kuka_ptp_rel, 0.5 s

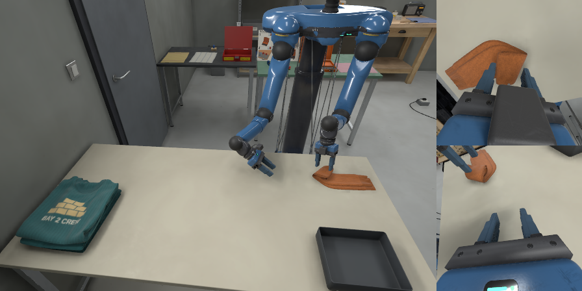R joints 29 20 78 59 -104 90, 553 -269 56, 26 81 -53, 95 -30 0, 45. L joints -32 18 100 -11 -106 -13, 517 -5 68, 26 5 -96, -62 -76 -21, 57. Torso joints 597. Base. Camera 1444 -433 907, -78 -9 -62, -9 100 -3

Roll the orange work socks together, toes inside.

L: PTP_REL {A1 -1.32, A2 -0.16, A3 -3.25, A4 -0.56, A5 1.64, A6 -1.86}
L: GRIP(47.7)
